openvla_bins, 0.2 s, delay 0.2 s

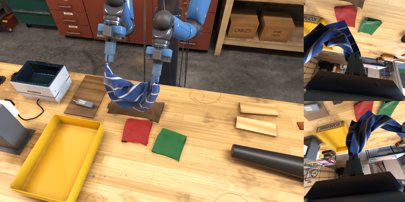R -164 -163 829, -14 97 20, 97 18 -19, 2. L 15 -86 859, -13 97 21, 97 17 -18, 2. Camera 1799, -4 -62 -78

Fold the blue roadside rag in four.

131 124 122 124 128 130 0 126 137 142 124 127 129 0
